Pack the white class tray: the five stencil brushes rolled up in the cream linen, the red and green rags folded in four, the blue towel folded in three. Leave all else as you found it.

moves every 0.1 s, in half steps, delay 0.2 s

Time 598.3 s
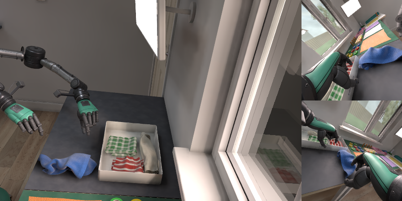C526 R403679499538592501579468447033t515514625i515579626m506544574r490540566l478539560e371634428 L451680514520590462460543581032t515486624i515421625m506456575r490460566l479461559e368638604

R505514498498516490500e523440545 L502506481496512495500
R505516498498518490500t500498500e521442552 L502508481498512495500t501501500
R507516497498518490500e518448558 L503506479498512495500
R507516497496518491500t500498500i500501500e515456557 L503508479496512495500t500502500i500499500
R509518496495518489500e512466560 L503508479496512495500
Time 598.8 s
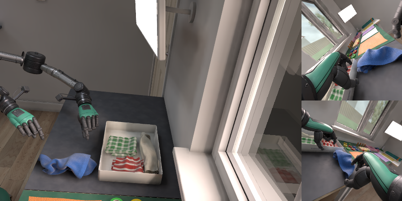C526 R406683498546588493566460437035t515513625i515581626m506544574r490540566l478539560e376623438 L452682509519588457470547583035t515487624i515419625m506456575r490460566l479461559e370643598

R509518496495518489500i500502500e510474555 L503508479496512495500i500499500
R509518496496516491500e506484552 L503508479496512495500i500499500
R508518494495516494500t500499500e505490544 L503510479496510495500t500501500i500499500
R508516494496514495500e503496536 L503506479498508496500i500499500
R508516494498510495500t500498500i500501500e502502528 L502508481498508496500t500502500i500498500
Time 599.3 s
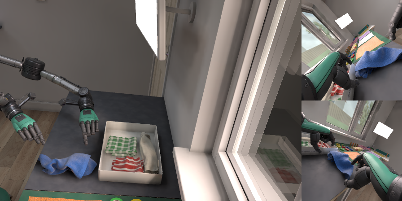C526 R409687496553582481551451429037t515511625i515583626m506544574r490540566l478539560e379615453 L453684503518586452482551584037t515489624i515417625m506456575r490460566l479461559e371647589

R507514492498506495500 L502508481
R507514490497504497500 L501508482497502499500i500499500
R508514490 L501510484
R510512489e501516484 L504510485500500500500
R509512487e502520479 L501510484
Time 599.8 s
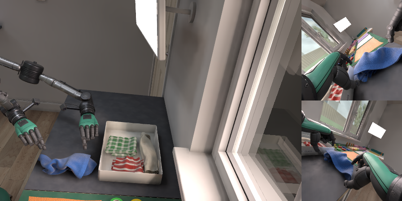C526 R411692494555579474543447427039t515509625i515584626m506544574r490540566l478539560e380615460 L454686498517584449487553584040t515491624i515416625m506456575r490460566l479461559e372649581

R509514485e501518482 L501510484
R507512486 L502510486
R507510486 L501506488
R505510487 L499508489
R504508489 L500506491
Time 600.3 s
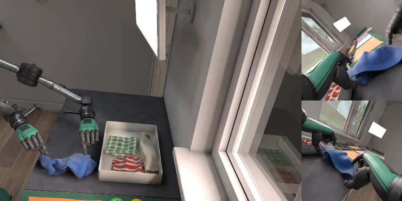C526 R414695490555580474544447427040t515509625i515584626m506544574r490540566l478539560e380619456 L455689494517584449487553584040t515491624i515416625m506456575r490460566l479461559e372649575

R504504494 L501504493
R502500499
hold
hold
hold
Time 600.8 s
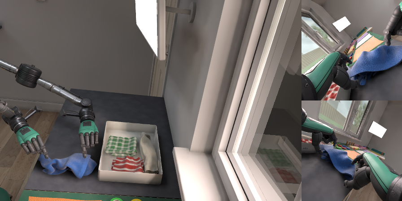C526 R415697488555580475544447427040t515509625i515584626m506544574r490540566l478539560e380620454 L455691492517584449487553584040t515491624i515416625m506456575r490460566l479461559e372649572

hold
hold
R498498501
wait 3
R501500497t500501500i500499500 L499500498t500499500i500501500
R501500493t500507499i500493499m500500498r500500498l501500499 L499500494
R502500490t500501500i500499500m500499500r500501500l501500500 L499502489t500495500i500505500m500500499
R503500488t501509499i501492499m500500499r500500499l500500499 L501502488t500498500i500502500
R503502488t500499500i500502500m500500501r500500501l500500501 L501502488t500495500i500505500
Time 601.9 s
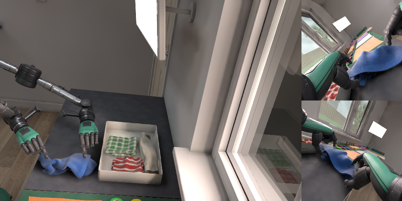C526 R415696488555580475544447427034t515513624i515580625m506544573r490540565l479539559e380620454 L455691491517584449487553584039t515490624i515417625m506456575r490460566l479461559e372649571

R501502488t500499500i500501500 L502500490t500499500i500501500
R501502488t500497500 L499500489t500496500i500505500
R503500488t500501500i500499500 L499502489t500499500i500501500m500500501
R503500488t500506500i500494500m500500499r500500499l500500499 L501502488t500497500i500504500m500501500
R501502488t500502500i500498500m500501500r499500500 L501500488i500501500
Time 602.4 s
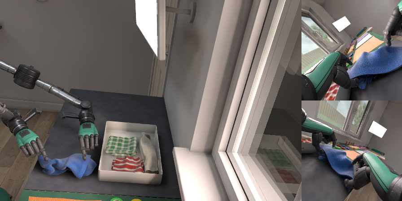C526 R416697484555580475544447427034t515513624i515580625m506543574r490540566l479539560e379619451 L455691488517584449487553584031t515485624i515422625m506456574r490460566l479461559e372649566

R501500493t500504500i500497500m500501500r499500500 L500500491t500496500i500504500
R502500495t500500501i499500500m500500501r500500501 L500502496t500499500i500499500
Rt500500501 Lt500501500
Rt500499500l501500500 Lt500501500m500499501
Rt500502499i500499500 L500498500t500498500i500502500
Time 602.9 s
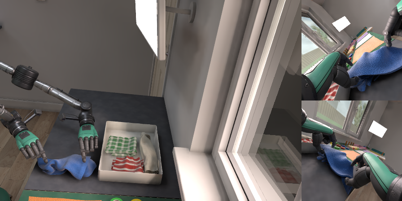C526 R416697482555580475544447427028t515517625i515576625m506544574r490540566l478539559e379619449 L456692486517584449487553584026t515482624i515425625m506457574r490460566l479461559e372648562

Rt500507498i501494499m500500499r500500499 Lt500494500i500506500m500500499
R498498501t501512498i502489498m500500497r500500497l500500498 Lt500498500i500501500m500500499
Rt501514498i502486498 Lt500494499i500506499
Rt499498501i499502501m500500501r500500501l500500501 Lt500499500i500501500m500500501
R498498501t499493502 L499498503t500496500i500504500m500500501
R497496503t499495501i499504501 Lt501490498i501511498m500500498r500499498l500500498
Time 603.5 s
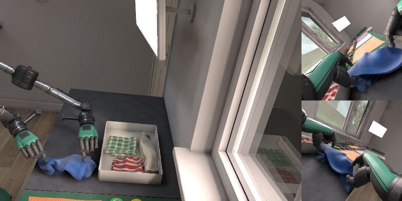C526 R416697482555580475544447427011t516528623i516566624m506544572r490540564l479539558e379619449 L456692486517584449487553584022t515479624i515427625m506456573r490460566l479461559e372647562

R496496506 L498498505t501481495i502519495m500500497r500500497
R496496506t500503500i500498500 L498496505t502480494i503520494m500500497r500500497l501500497
R496498506t500503500i500498500 L499498507t501485496i502514496m500500497r500500497
R496498506t501509498i501492498m500500498r500500498l500500498 L498498505m500500497r500500497l501499498
R495498504t500503500i500496500m500500501r500500499l501500500 L498500505t501487496i502512495m500500497r500500497l500499498
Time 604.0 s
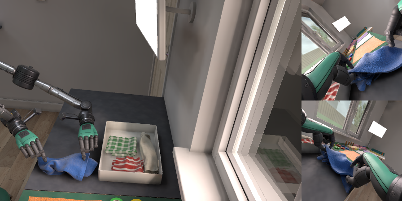C526 R416697483555580474543447427017t515524624i515570625m506544574r490540566l479539559e379619450 L456691487517584449487553584000t516464621i517443622m506457571r490460563l479461557e372648564

R495498504t500502500i500498500m500500501l501500500e501496506 L499498507t501486496i502514495m500500497r500500497l500500498
R496500506t501507498i501493498m500500498r500501498l500500499e502496508 L499498507t501486495m500500497l500500498
R497498508t500501500i500498500m499500500r500500501l500500501 L497498508t501486495i502515494m500500497r500499498l500499498
R496498506t499501501i499499501m500500501 L497500508t501484494i502517493m500500497l500499498
R496498506i499499502 L500500509m500499498r500499498
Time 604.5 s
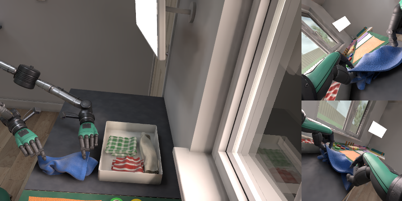C526 R415696484555580475544447428007t516531623i516563624m506544573r490540565l479539558e379619451 L455691489517584449487553584000t516462622i517443623m507456566r490460559l479460553e372649567

R494500507t500502501 L498498505r499499499l500499499
Rt500504500i501495500 L498498505i503517493m500499499r499499499
R497498503t500505500i501494500 L500500504r499499499
Rt500505500i501494500 L500500504t501483494r500498499
Rt500504500i501494500 Li503517493
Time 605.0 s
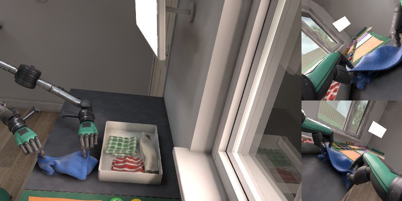C526 R414696486555580474544447427003t515534624i516560626m506543574r490540566l479539560e380619452 L455691491517584449487553584000t516462622i516444624m507455563r490458557l478458551e372650570

Rt500504500i501494499
Rt500505500i501493498 Lt502483493i504518492
Rt500506500i501493498 Lt502482493
Rt500507499i500496499 Li501519492
Rt501514495i502487495m500500498r500500498l500500499 Li496516493
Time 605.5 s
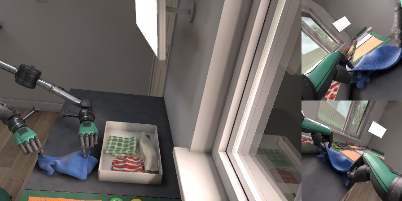C526 R414696486555580474544447427000t515537625i517554626m506543574r490540566l479539560e380619453 L455691491517584449487553584000t517462623i518443624m507455563r490457556l478458551e372650570

Rt502523491i503478491m500500497r500500497l500500497 Li497517493
Rt503527488i505473488m500500497r500500497l501500497 Li502518492
Ri504474488m500500497r500500497l501501497 Lt504481493
Rm500500497r500500497 Li503519492
Rm500500497r500500497l500500498
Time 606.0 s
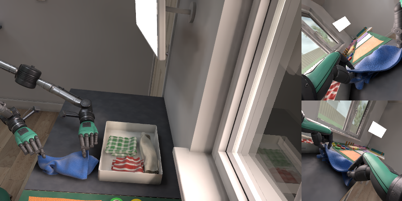C526 R414696486555580474544447427000t515539625i518552626m506544572r490540564l479539557e380619453 L455691491517584449487553584000t512462623i516445624m507455563r490457556l478458551e372650570

Rm500500497r500500497l500500498 Lt502480492
Rm500500497l500500498
Rm500500497r500501497l500501498 Lt502479492
Rm500500497l500501498
Li496517492
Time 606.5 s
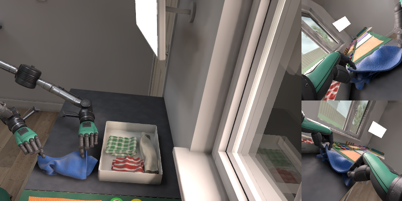C526 R414696486555580474544447427000t515538625i517551625m506544567r490540559l479540554e380619453 L455691491517584449487553584000t515462623i524447624m507455563r490457556l478458551e372650570

Rm500501498r499501499l500501499
Rl500501499 Lt504480492i498518491
Rm500501499r500501499 Li501519491
Rr500501499
Rr500502499 Lt508479492
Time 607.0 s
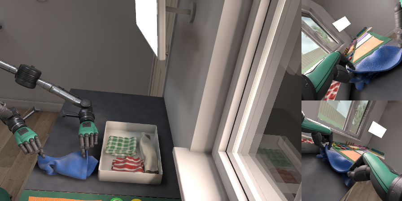C526 R414696486555580474544447427000t515538625i517551625m506545563r490541557l478542551e380619453 L455691491517584449487553584000t510461623i518446624m507455563r490457556l478458551e372650570

hold
R500500500t502525490i504478490m500500501r500500501
R500502500t501515494i502489495m500499505r500498503l501498502
R499504498t501503498i500501499m500499509r500499505l501497505
R501504497t500495499i499508500m500501507r500499505l501498507
R503502497t501498500i500504500m500500506r500499504l500499506
R503502497t501493500i499508500m500500502r500500502l500500503
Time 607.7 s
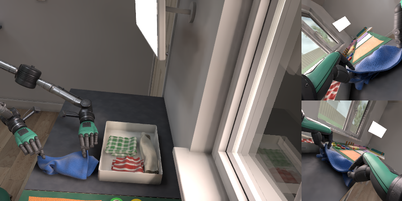C526 R414697486555580475544447427000t514538625i516554626m506544570r490541560l479539555e380620453 L455691491517584449487553584000t509461623i516446624m507455563r490457556l478458551e372650570

R501504497t500496500i499504500m500500501r500500502
R501504497t500493500i499507500m500499501r500500502l500500501
R502504495t500497500i500503500m500499501r500500502
R502504495t500494500i500506500r500500502
R503504497t500497500i500503500
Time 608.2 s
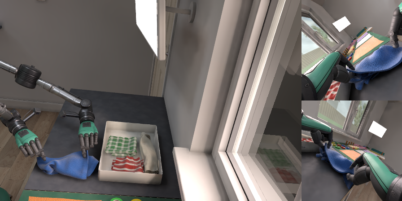C526 R414698485555580474544447427008t515530625i515563626m507544574r490541564l479539559e380620452 L455691491517584449487553584000t509461623i516446624m507455563r490457556l478458551e372650570

R503502497t500494500i500506500r500499501
R504500494t500497500i500503500
R505498491t500495500i500505500
R506498489
R506498489t500495500i499504500
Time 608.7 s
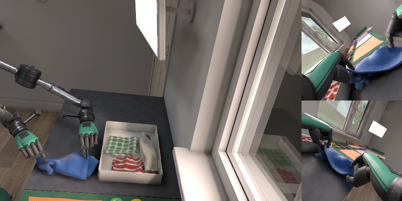C526 R415699484555580474544447427018t515524624i516570626m507543574r490540566l478539560e379621451 L455691491517584449487553584000t509461623i516446624m507455563r490457556l478458551e372650570

R506498489i499503500
R506498489t500496500i500504500
R505498491
hold
hold
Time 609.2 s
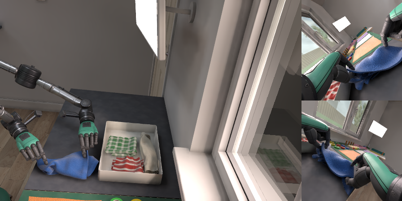C526 R417698481555580475544447427027t515518624i515576626m507543574r490540566l478539560e379620449 L455691491517584449487553584000t509461623i516446624m507455563r490457556l478458551e372650570

hold
R498500501t500502500i500499500
R496500500t500503500i500497500
R494500501t500506499i500494499
Rt501515497i501486497m500500497r500500497l501501498
R496502502t502522495i502479495
R495502502t502520495i502481495m500500497r500500497l501500497
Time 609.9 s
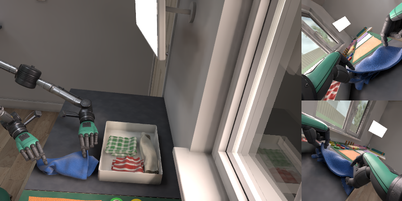C526 R416698481555580475544447427023t515520624i515574625m507543574r490540566l478539560e379620448 L455691491517584449487553584000t509461623i516446624m507455563r490457556l478458551e372650570

R495502502t501514496i502487496m500500497r500500497l500500497
R495502502t498487504i498512504m500500503r500500503l500500502
R496502502t499495502i499504502r500500503
R497502503t500504499i500495499m499500500r500501500l500501500
R497502503t501516495i502484495m500500497r500500497l500500497
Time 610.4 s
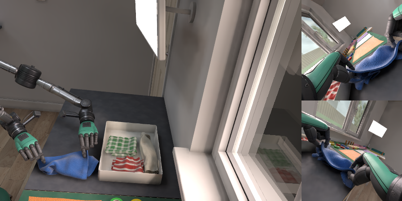C526 R415699481555580475544447427000t516537621i517558622m507543570r490540563l479539557e379620449 L455691491517584449487553584000t509461623i516446624m507455563r490457556l478458551e372650570

R497502503t500497502i499505502m500500502r500500502l500499501
R496502506t499496502i499506502r500500503
Rt500505499i500496499m500500501r500501501l500500501
R496500506t502517494i503484494m500500497r500500497l501500498
R496498506l501501497
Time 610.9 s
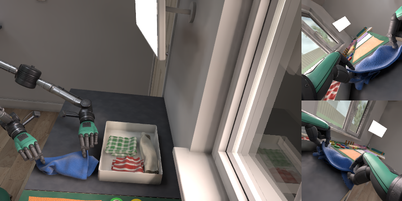C526 R415700482555580474544447427002t515535623i516560624m507543574r490540565l479539559e379621450 L455691491517584449487553584000t509461623i516446624m507455563r490457556l478458551e372650570

R496498506t499497501i499504501m500500502r500500502l500500502
R496498506t500505499i500496499m500500501r499500501l500500501
R495498504t501514495i502488495m500500498r499501498l500501498
R497498503t502517493i503484493r500500497l501500497
R497496503t502517493m500500497r500500497l501500498
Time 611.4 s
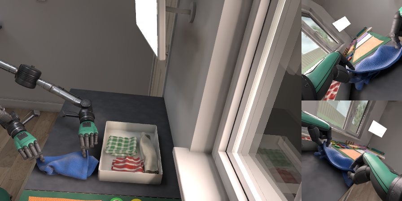C526 R414700484555580475544447427000t516539623i516557623m507543573r490540565l479539559e379622451 L455691491517584449487553584000t509461623i516446624m507455563r490457556l478458551e372650570

R497494503m500500497r500500497l500500498
R499494503m500500497l500500498
R499494503i503484494m500500497r500501497l500500498
R499494503m500500497r500501497l500501498
R498494501m500500497
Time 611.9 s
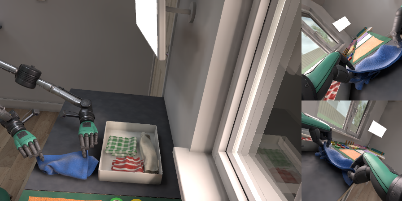C526 R413699485555580475544447427000t516540622i516556623m507543568r490540560l479540554e380622451 L455691491517584449487553584000t509461623i516446624m507455563r490457556l478458551e372650570

Rt501518493i502483493r500501498l500501498
R500498500m500501498l500501499
Rr500501499l500501499
Rt500519492m500501499r499501499
hold
hold
